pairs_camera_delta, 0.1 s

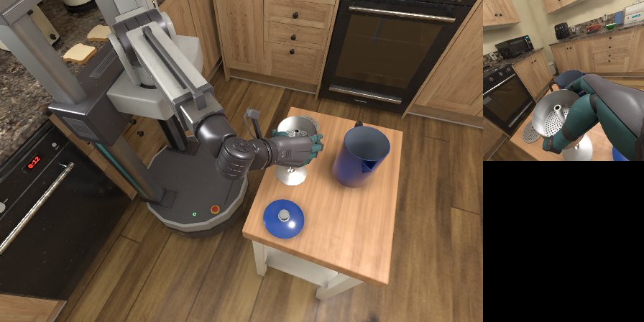R 147 -67 683, 26 -34 90, 96 18 -21, 93, tips 15 -11 121, 21 103 119, 4 100 123, -13 96 120, -28 94 102. Camera 1550, -8 -53 -84

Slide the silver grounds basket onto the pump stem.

position x=+1 y=+3 z=+4 rotation rx=+0.2 ry=+0.1 rz=-0.1 grip=-10 thumb thumb_x=+0 thumb_y=+17 thumb_z=+2 index index_x=-1 index_y=-10 index_z=+3 middle middle_x=+0 middle_y=-4 middle_z=+0 ring ring_x=+0 ring_y=-1 ring_z=+0 little little_x=+0 little_y=+0 little_z=+0
